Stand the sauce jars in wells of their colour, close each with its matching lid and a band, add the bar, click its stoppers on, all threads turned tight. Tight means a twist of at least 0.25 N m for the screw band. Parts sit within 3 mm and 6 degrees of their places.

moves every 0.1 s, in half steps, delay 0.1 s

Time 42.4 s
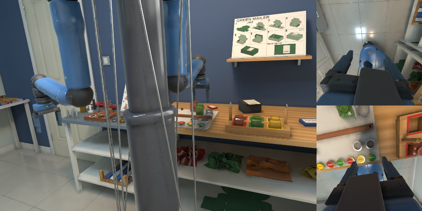C515 R552582569507599514591500458074e516539489 L357589507500600500562500579094e420540458

R449498544506500499500
R451504548506500499500
R447508561506500499500
R440512575506500499500
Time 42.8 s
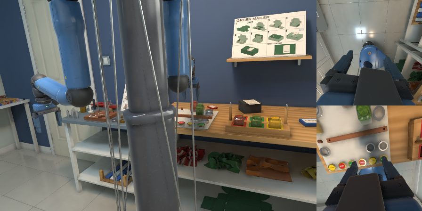C515 R542582578508598517590500457074e518539491 L358589507500600500562500579094e420540458

R435516582506500497500
R433518584508500497500
R434520586508500497500
R436518586508500497500
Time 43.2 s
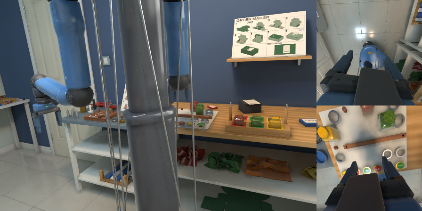C515 R528586596511597522590500457074e519539503 L358589507500600500562500579094e420540458

R435518584508500497500
R435518584508500499500
R437518584508498499500
R439516582508498497500
